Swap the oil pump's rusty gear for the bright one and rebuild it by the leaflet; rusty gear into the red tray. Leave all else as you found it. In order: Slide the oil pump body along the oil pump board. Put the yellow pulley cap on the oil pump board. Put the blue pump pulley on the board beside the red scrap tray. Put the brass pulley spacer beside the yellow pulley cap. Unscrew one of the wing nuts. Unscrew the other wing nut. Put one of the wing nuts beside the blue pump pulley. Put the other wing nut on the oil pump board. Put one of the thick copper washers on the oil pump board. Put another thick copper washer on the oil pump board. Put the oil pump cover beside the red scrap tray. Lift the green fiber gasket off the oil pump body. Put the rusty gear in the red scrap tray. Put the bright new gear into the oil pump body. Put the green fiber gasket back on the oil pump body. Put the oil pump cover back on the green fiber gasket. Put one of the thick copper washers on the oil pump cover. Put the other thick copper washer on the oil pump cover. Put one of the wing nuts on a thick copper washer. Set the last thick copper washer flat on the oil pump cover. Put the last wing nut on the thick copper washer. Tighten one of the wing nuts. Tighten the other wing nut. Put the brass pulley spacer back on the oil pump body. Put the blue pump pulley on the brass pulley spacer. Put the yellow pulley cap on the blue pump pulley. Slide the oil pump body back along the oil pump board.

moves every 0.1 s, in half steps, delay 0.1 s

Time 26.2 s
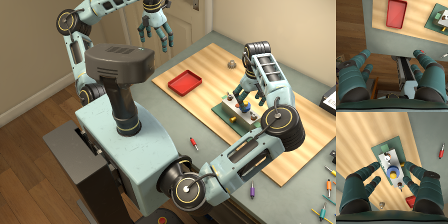C549 R551724452500600500405500470042t519472631i519530631m481530631r481469631e552668376 L473686494499600499581501442082t519548631i519450632m481450632r481550631e403657491

R478494540502456499500t500515496i500477493m500477493r500523493 L573554489501450497500t500489500i500511500m500511500r500489500
R482504534502464499500t500504499i500493498m500494499r500507498 L574556491501450497500t500489500i500511500m500511500r500489500
R486512525502474499500t500512497i500483494m500484495r500517494 L572556492501450497500t500496500i500511500m500511500r500490500
R493512513t500494502i500509503m500508503r500492503 L572556492501450497500t500495500i500505500m500505500r500495500
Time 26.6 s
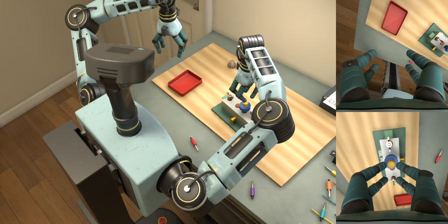C549 R547723458500600500414500449015t519483629i519514628m481515628r481485628e549669381 L484694493499600500593501465058t519536631i519461632m481461632r481538632e409655491

R497506504500494500500m500509503 L574556491501450497500t500499500i500501500m500501500r500499500
L574556491501450497500t500492498i500509498m500509498r500491498
L572556492501450497500t500499499i500501499m500501499r500499499e571504502
L572556492501450497500t500493499i500510498m500510498r500490498e572510501
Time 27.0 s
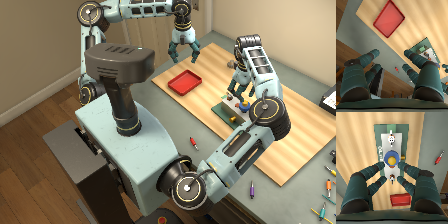C549 R547725460500600500417500444027t519478631i519521631m481521631r481479631e548670383 L496704493499600500600501493047t519531631i519468631m481468631r481532631e420654491

L572556492501450497500t500502501i500498501m500498501r500502501
L572556492501452497500i500498501m500498501r500502501
L572556492501452497500
R498500496 L572556492501450497500i500498500m500498500
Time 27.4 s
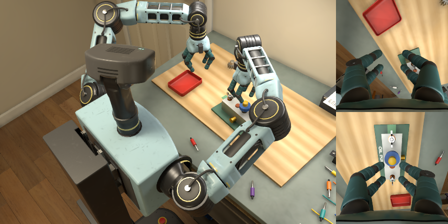C549 R547725460500600500417500444030t519477631i519523631m481523631r481477631e548670383 L509714492499600500598501522042t519530631i519471631m481471631r481529631e432655491

L572554492502450499500
L564546494502456499500
L551538494501466497500
L531522495501478497500
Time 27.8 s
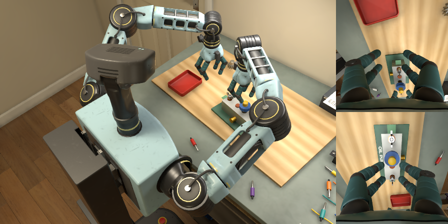C549 R547725460500600500417500444030t519477631i519523631m481523631r481477631e548670383 L522724491499600500586501551045t519531631i519469631m481469631r481531631e447658488

hold
hold
L499500498
hold
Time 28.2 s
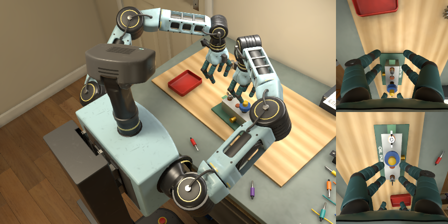C549 R546725460500600500417500444030t519477631i519523631m481523631r481477631e548670383 L525726491500600500582500557046t519531631i519469631m481469631r481531631e449659487

hold
R499514498
R499528498
R499538498
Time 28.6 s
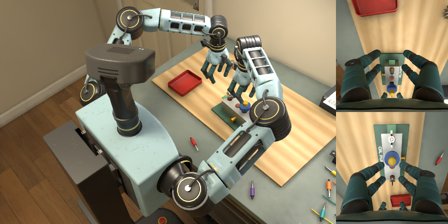C549 R546726460500600500417500444030t519477631i519523631m481523631r481477631e548671383 L525727491500600500583500557046t519531631i519469631m481469631r481531631e449659487

R499536498
R498524496
hold
R498502496
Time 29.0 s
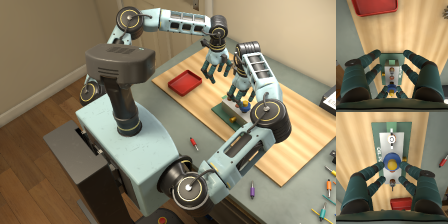C549 R546732460500600500417500444030t519477631i519523631m481523631r481477631e548673383 L525727491500600500583500557046t519531631i519469631m481469631r481531631e449659487

Rt500505500i500495500m500495500r500505500
hold
Rt500505500i500495500m500495500r500505500
Rt500505500i500495500m500495500r500505500
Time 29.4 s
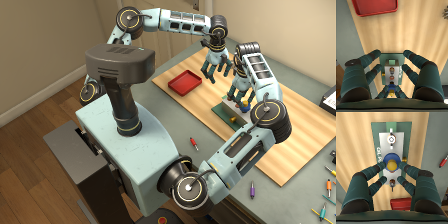C549 R546732460500600500417500444022t519481631i519519631m481519631r481481631e549673383 L525727491500600500583500557046t519531631i519469631m481469631r481531631e449659487

Rt500505500i500495500m500495500r500505500
Rt500505500i500499500m500495500r500505500
Rt500499500m500495500r500505500
Rm500495500r500505500
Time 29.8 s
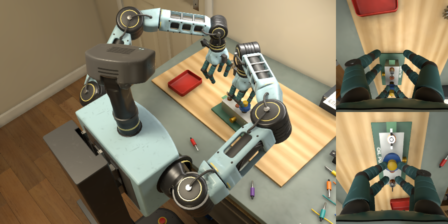C549 R546732460500600500417500444017t519484632i519518632m481513631r481487631e549673383 L525727491500600500583500556046t519531631i519469631m481469631r481531631e449659487

Ri500500499m500495500r500505500
Rm500495500r500505500
Rm500495500r500505500
Rt500502499i500498499m500499499r500501499
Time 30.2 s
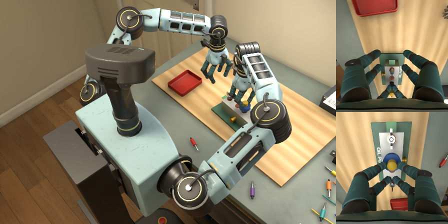C549 R546732460500600500417500444019t519483631i519518631m481508631r481492631e549673383 L525727491500600500583500556046t519531631i519469631m481469631r481531631e449659487

Rt500512495i500483494m500485492r500515492
Rt500521490i500469484m500472481r500528481
Rt500526486i500462476m500466473r500535473
R499494498m500467474
R499490498m500467475r500533475
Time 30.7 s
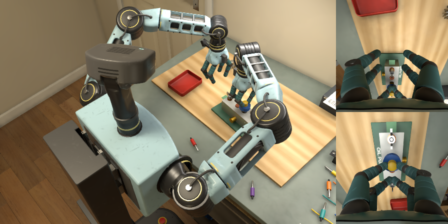C549 R546732460500600500417500444013t519486630i519515630m481505629r481495630e549673383 L525727491500600500583500556046t519531631i519469631m481469631r481531631e449659487

R499486498
R498482496
R498472496
R498466496502500499500
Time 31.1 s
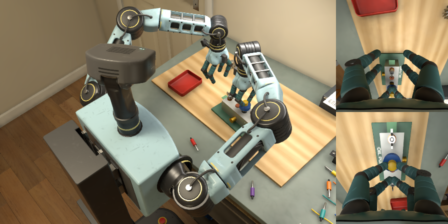C549 R547731460500600500417500444013t519486630i519515630m481505629r481495630e549673383 L525727491500600500583500556046t519531631i519469631m481469631r481531631e449659487

R499466498
R501470497
R501478497
R498488496
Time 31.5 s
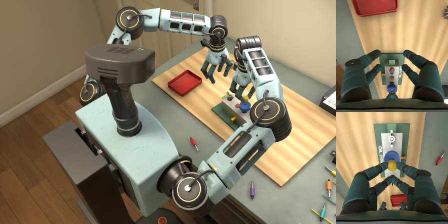C549 R547725460500600501417500444013t519486630i519515630m481505629r481495630e548671383 L525727491500600500582500557046t519531631i519469631m481469631r481531631e449659487

hold
hold
hold
R505502484t500521490i500466479m500470478r500530478 L508498485
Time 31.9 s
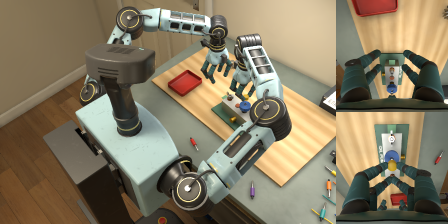C549 R546724460500600501417500444013t519486630i519515630m481505629r481495630e548670383 L525727491500600500583500556046t519531631i519469631m481469631r481531631e449659487

R512504467t500516493i500473486m500477485r500524485 L520498465
R526510437t500513495i500478490m500481489r500519489 L542498433
R538516411t500510497i500482492m500485492r500515492 L560498406
R545524391498500501500t500508498i500485494m500487494r500513494 L573498388e575500441
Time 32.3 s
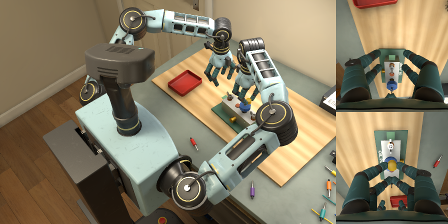C549 R549725454501600501417501444013t519486630i519515630m481505630r481495630e551670378 L529726484500600500582500557046t519531631i519469631m481469631r481531631e452659486

R548530383t500508498i500487495m500489495r500511495 L577498382
R545544387t500507498i500489496m500491496r500510496 L577498382
R543556390t500506498i500490496r500509496 L570502390501502497500
R538572399i500490497m500492496r500508496e524528411 L552514417
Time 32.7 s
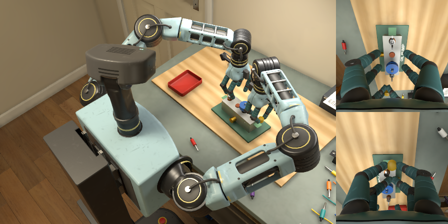C549 R557731435500600501417501444015t519485631i519516630m481506630r481494630e559671361 L543726465499600500582501557046t519531631i519469631m481469631r481531631e466659475

R536582408i500491497m500493497e517528419 L532522448
R533586416t500505498r500507496e513534428 L512520476
R529584425i500491497r500507497e509534435
R520572443
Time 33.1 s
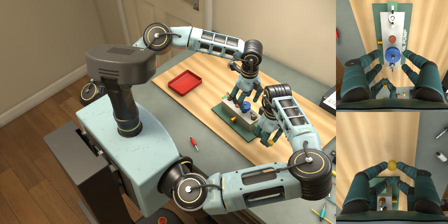C549 R564745420500600501417500444015t519485631i519516631m481506630r481494630e563676345 L549729456500600501583500556046t519531631i519469631m481469631r481531631e473663468

R510554463498500501500i500492497m500494497
R503532483r500507497
hold
hold
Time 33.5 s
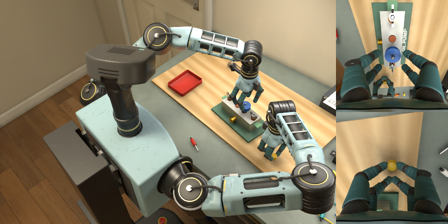C549 R567754414499600500417500444015t519485631i519516631m481506630r481494630e564680339 L549730456500600501583499556046t519531631i519469631m481469631r481531631e473663468

hold
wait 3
R496496502 L496498500
R496496505 L494498501
hold
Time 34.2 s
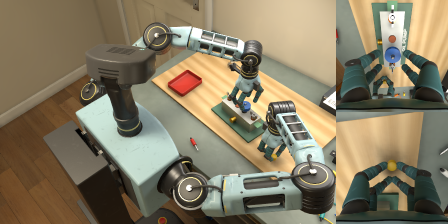C549 R567754414499600500417499444015t519485631i519516631m481506630r481494630e564680339 L549730456500600501583499556046t519531631i519469631m481469631r481531631e473663468

R496498502
hold
hold
R497506499 L500514500498498501500
R496512500 L501530502
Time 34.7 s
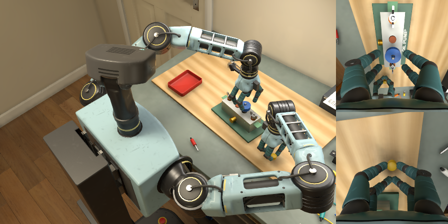C549 R566754414499600500417499444015t519485631i519516631m481506630r481494630e564680340 L548730456500600501583499556046t519531631i519469631m481469631r481531631e473662468

R496516500 L501540502
R497514499 L499538503
R497510499501500497500 L498524501
L497512499
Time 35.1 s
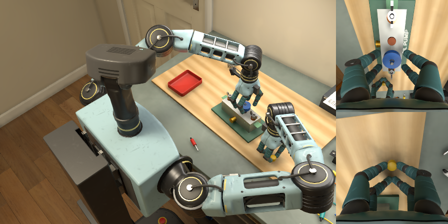C549 R566756414499600500417499444015t519485631i519516631m481506630r481494630e564681340 L549736457500600500582500557046t519531631i519469631m481469631r481531631e474665468

hold
R497498499500500500500t500503499i501494498m500495498r500505498 Lt500495500i500505500m500505500r500495500
Rt500501499i500498499m500498499r500502499
Rt500499500i500501500m500501500r500499500 Lt500495500i500505500m500505500r500495500
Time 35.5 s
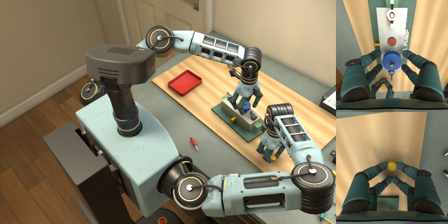C549 R566757414500600500417500444016t519484631i519516631m481506630r481494630e564681340 L549737456500600500582500557041t519529631i519471631m481471631r481529631e475666468

Rt500497500i500503500m500503500r500497500 Lt500494500i500505500m500505500r500494500
Rt500495500i500505500m500505500r500495500 Lt500494500i500505500m500505500r500494500
Rt500491500i500509500m500514500r500486500 Lt500494500i500505500m500505500r500494500
Rt500496500i500505500m500513500r500486500 Lt500494500i500505500m500505500r500494500
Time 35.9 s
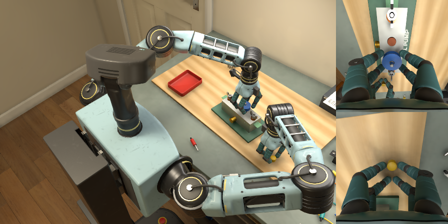C549 R566757414500600500417500444024t519480631i519520631m481510630r481490631e564681340 L549737456500600500582500557028t519521631i519477631m481477631r481522631e475666468

Ri500501500m500510500 Lt500494500i500505500m500505500r500494500
Ri500499500r500495500 Lt500494500i500505500m500505500r500494500
Lt500498499i500501499m500501499r500498499
Lt500496498i500506498m500506498r500494498
Lt500494498i500509497m500509497r500491497
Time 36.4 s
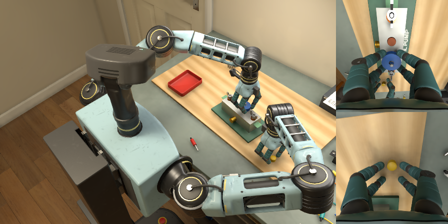C549 R566757414500600500417500444030t519477631i519523631m481522631r481478631e564681340 L549737456500600500582500557020t519517631i519480631m481480631r481517631e475666468

R496496502 L496498500t500495498r500492497
R496480502 L496492500
R497462504 L496484500
R498438514 L496466500i500506498m500506498r500494498
R499422530 L496452500t500497499i500505498m500505498r500496498
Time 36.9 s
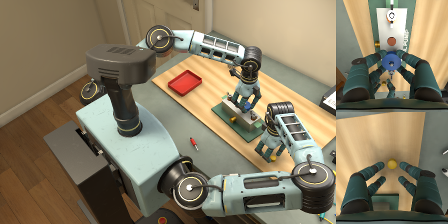C549 R566754414500600500417500444030t519477631i519523631m481522631r481477631e564681340 L549736456500600500582500557017t519515631i519482631m481482631r481516631e474666468

R500410545 L497448499
R500406556 L495452503i500505499
R501408558 L480466510m500505499
R500414556 L459480525
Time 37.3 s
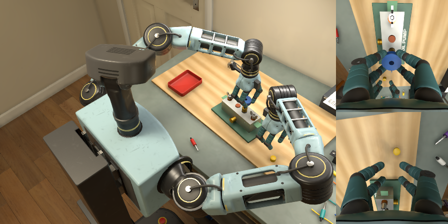C549 R567740420500600500417500444030t519477631i519523631m481522631r481477631e563676344 L549728456500600500582500557017t519515631i519482631m481482630r481516630e473663468

R500432543 L428498544
R498452530 L402512559e419470566
R497474517 L385520570i500507498m500506498r500494499e404472572
R496488506 L380526573t499496499m500507498
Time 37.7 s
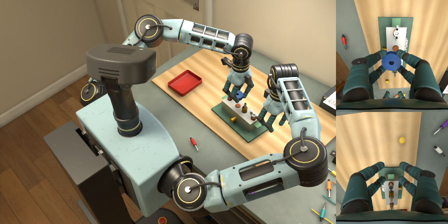C549 R567728428500600500417500444030t519477631i519523631m481522631r481477631e561672352 L540727463500600500582500557017t519515631i519482631m481482631r481516630e464658475

L382538572i500508497m500508498r500493498
L386554567e403524570
L393570564e409550572
L399582561i500506498e413566567
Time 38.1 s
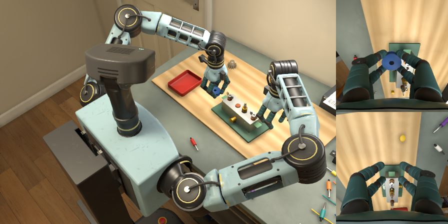C549 R567727429500600500417500444030t519477631i519523631m481522631r481477631e561671353 L518734476501600500582499557017t519516631i519483631m481482631r481516631e442659490

L402588559e416576559
L408588554e419578548
L431574540e439568534
L455558526m500506498r500494498
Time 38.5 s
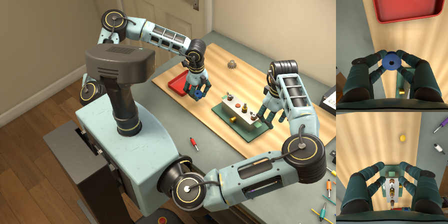C549 R567727429500600500417500444030t519477631i519523631m481522631r481477631e561671353 L503747485501600499582500557017t519516631i519482631m481482631r481516631e431668498

L479534511m500507498r500493498
Lt500497499i500504499m500504498r500495498
hold
hold
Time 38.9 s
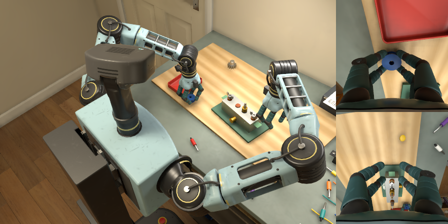C549 R567727429500600500417500444030t519477631i519523631m481522631r481477631e561671353 L498755489500600500582500557017t519516631i519482631m481482631r481516631e426674500

hold
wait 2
R501500497 L501498497
hold
hold
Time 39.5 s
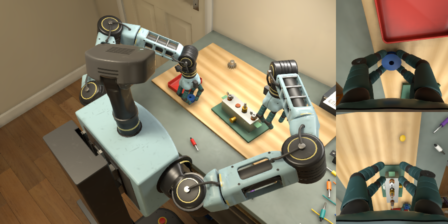C549 R567727429500600500417500444030t519477631i519523631m481522631r481477631e561671353 L498755489500600500582500557017t519516631i519482631m481482630r481516631e426674500

hold
R489500510 L500504500
R478498527e491490531 L500508500
R459498557 L500512500
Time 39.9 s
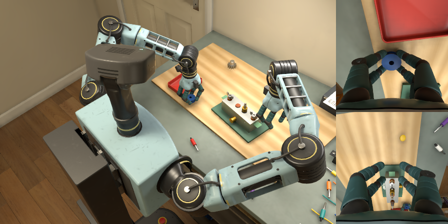C549 R567727430500600500417500444030t519477631i519523631m481522631r481477631e561671353 L498755488500600500582500557017t519516631i519482631m481482630r481516631e427674500

R444498583 L500512500t500498499i500504499m500504499r500497499
R431498603 Lt500499500i500501500m500501500r500499500
R425500608 Lt500501500i500499500m500499500r500501500
R426508605 Lt500503500i500497500m500497500r500503500
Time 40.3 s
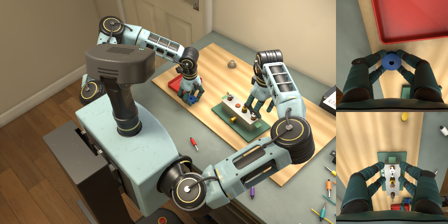C549 R558727444500600499417500444030t519477631i519523631m481522631r481477631e557670365 L498757489500600500582500557018t519516631i519482631m481481631r481517631e428675500

R433518593 Lt500505500i500495500m500495500r500505500
R452530565 L499494498t500516500i500485500m500485500r500515500
R474534536 L499486498t500517500i500484500m500487500r500516500
R490528512 L498472496t500511500i500491500m500494500r500511500
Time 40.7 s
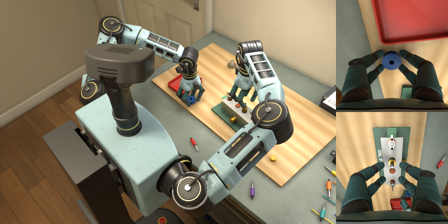C549 R547731460500600499417499444030t519477631i519523631m481522631r481477631e549673383 L498757489500600500582500557044t519530631i519470631m481470631r481529631e427675500

L504460495t500502500i500498500r500503500
L523442497t500498500i500502500r500499500
L547428500t500494500i500506500m500506500r500494500
L574418505t500497500i500502500m500501500r500498500
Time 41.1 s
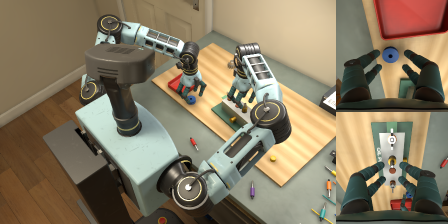C549 R547733460500600500417500444030t519477631i519523631m481522631r481477631e549674383 L500750489500600500582500557048t519532631i519468631m481469631r481532631e427673500

L592412504t500496499i500507499m500507499r500493499
L601412504t500496500i500505500m500504500r500495500
L598414503t500496500i500505500m500504500
L580430502501500497500t500496500i500504500m500504500r500496500
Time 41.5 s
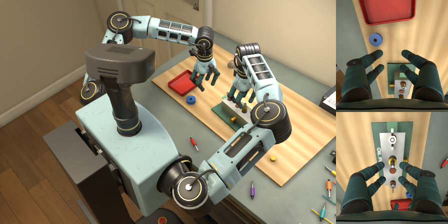C549 R547733460500600500417500444030t519477631i519523631m481522631r481477631e549674383 L516735490499600499582501557036t519526631i519474631m481474631r481526631e438669496

L555448499t500498500i500501500m500501500r500499500
L530472498t500497499i500505499m500505499r500495499
L513486498t500498500i500502500m500502500r500498500
Lt500498500i500504499m500504499r500496499
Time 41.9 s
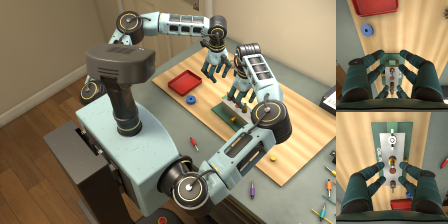C549 R547733460500600500417500444030t519477631i519523631m481522631r481477631e549674383 L525727491500600500582500557029t519523630i519478631m481478630r481522631e448667492

Lt500499501i500500501m500500501r500500501
Lt500498500i500504500m500503500r500496500
Lt500501501i500499501m500499501r500501501
R498506496 Lt499500500
R496520497
R496532497 Li500499500r500501500
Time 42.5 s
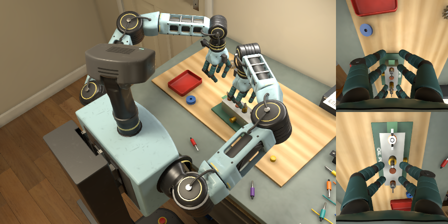C549 R547733460500600500417500444030t519477631i519523631m481522631r481477631e549674383 L525727491500600500582500557026t519522631i519480631m481479631r481521631e448666492

R496536497
R498530496
hold
hold
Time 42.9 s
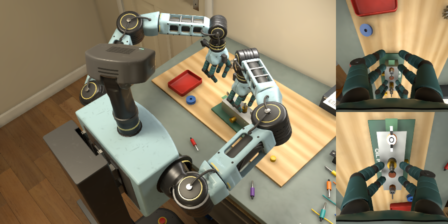C549 R546739460500600500417500444030t519477631i519523631m481522631r481477631e549676384 L525727491500600500582500557026t518521631i519479631m481479631r481521631e448666492

hold
Rt500504500i500496500m500496500r500504500
hold
Rt500504500i500496500r500504500
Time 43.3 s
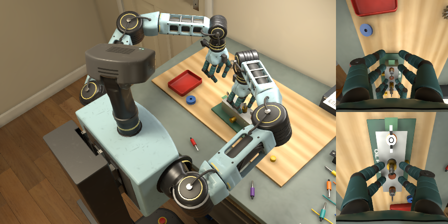C549 R546740460500600500417500444026t519479631i519521631m481521631r481479631e550677384 L525727491500600500582500557026t518521631i519479631m481479631r481521631e448666492

Rt500504500i500496500m500496500r500504500
Rt500504500i500496500r500504500
Rt500504500i500496500m500496500r500504500
Rt500499500i500499500m500496500r500504500
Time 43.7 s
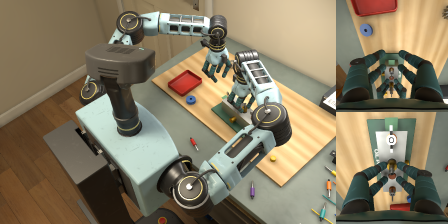C549 R546740460500600500417500444017t519484631i519517631m481516630r481484631e550677384 L525727491500600500582500557026t518521631i519479631m481479631r481521631e448666492

R499500498i500501500r500504500
Rm500496500r500504500
Rr500504500
Rm500496500r500504500
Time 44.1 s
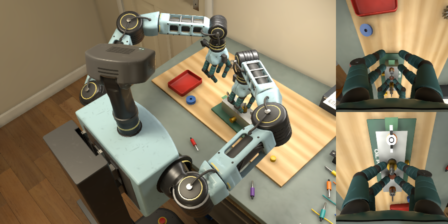C549 R547740460500600500417500444019t519482631i519518631m481512630r481489631e549677384 L525727491500600500582500557026t518521631i519479631m481479631r481521631e448666492

Rr500504500
Rm500496500r500504500
Rr500504500
Rm500496500r500504500
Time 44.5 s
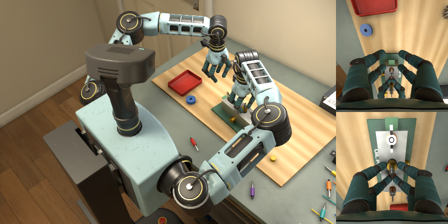C549 R546740460500600500417500444020t519482631i519518631m481508631r481493631e549677384 L525727491500600500582500557026t518521631i519479631m481479631r481521631e448666492

Rm500496500
Rt500502500i500496499m500497499r500503499
Rt500506498i500491497m500492496r500508496
Rt500504500i500495500m500497500r500502500
Rt500501500i500498500m500497499r500504499
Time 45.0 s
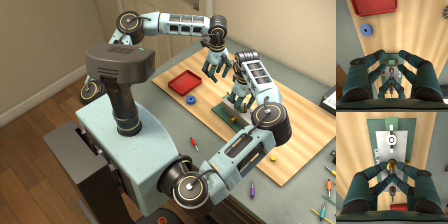C549 R547740460500600500417500444016t519484631i519516631m481507631r481494631e550677384 L525727491500600500582500557026t518521631i519479631m481479631r481521631e448666492

Rt500504499i500493498m500492497r500509496
Ri500492497m500491496
Rt500505498i500491497m500490496r500510496
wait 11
R499494498
